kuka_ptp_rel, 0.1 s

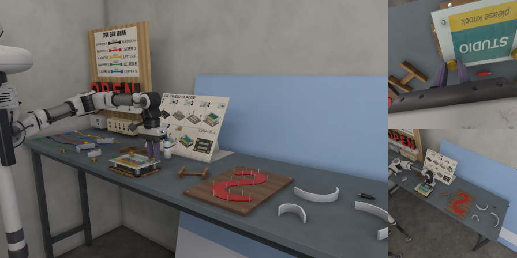R joints 8 102 86 96 -101 -92 -90, 527 -442 56, 1 -1 -100, 26 97 -1, 24. Torso joints 522. Base. Camera -462 -1050 406, 90 39 -21, 40 -92 -2

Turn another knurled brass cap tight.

PTP_REL {A1 -0.12, A2 -0.03, A3 -0.10, A4 0.16, A5 0.06, A6 0.12, A7 12.50}
GRIP(14.5)
